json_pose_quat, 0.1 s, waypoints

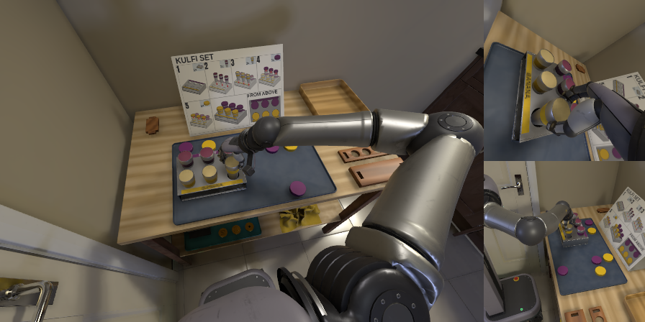R 451 -111 923, -1 0 -100, 77 64 -1, 40, tips 13 12 105, 20 64 105, 5 64 105, -8 36 47. Base. Head -19 55. Camera 119 -26 1424, 54 -19 -82, -33 -94 0
{"arm": {"position": [0.451, -0.111, 0.923], "rotation": [0.004, -0.422, -0.907, 0.002], "gripper": 0.040, "thumb": [0.013, 0.012, 0.105], "index": [0.020, 0.064, 0.105], "middle": [0.005, 0.064, 0.105], "ring": [-0.008, 0.036, 0.047]}, "base": [0.000, 0.000, 0.000], "head": [-0.340, 0.963]}

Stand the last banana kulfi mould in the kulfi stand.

{"arm": {"position": [0.451, -0.111, 0.895], "rotation": [0.000, -0.421, -0.907, 0.000], "gripper": 0.026, "thumb": [0.016, 0.039, 0.099], "index": [0.019, 0.050, 0.102], "middle": [0.005, 0.049, 0.101], "ring": [-0.009, 0.036, 0.047]}, "head": [-0.338, 0.962]}
